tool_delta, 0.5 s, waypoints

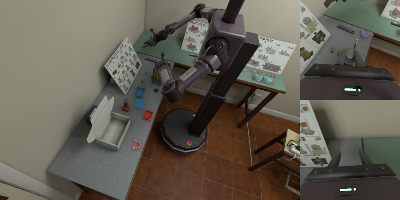R 21 882 1357, -74 64 19, 25 0 97, 59. L 159 883 1067, -4 64 76, 100 1 4, 27. Base. Camera 1039, 7 78 62, 100 -8 0

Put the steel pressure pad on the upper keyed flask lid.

R500500500 L493500505500500500473 B500500500
